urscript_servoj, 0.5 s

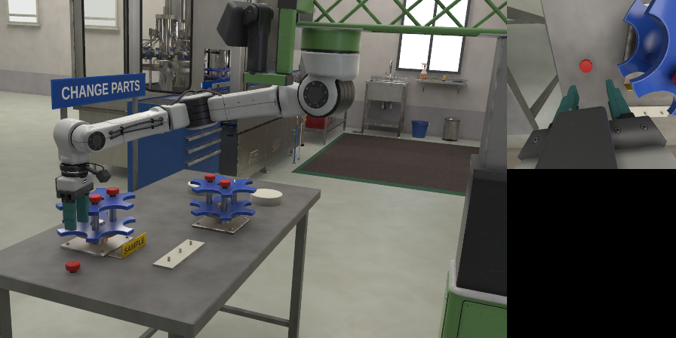R joints 13 78 -96 82 79 -83 61, 894 231 135, -1 0 -100, 17 -99 0, 50. Torso joints 538. Base. Camera 60 1253 604, 33 -91 -24, -94 -35 5
servoj([0.2192, 1.3601, -1.6690, 1.4277, 1.3808, -1.4478, 1.0643])
rq_move(120)
set_torso([0.538])
set_base([0.000, 0.000, 0.0000])

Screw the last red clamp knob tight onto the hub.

servoj([0.1253, 1.2712, -1.7517, 1.2463, 1.3341, -1.3103, 0.6741])
set_base([0.000, 0.000, -0.0001])
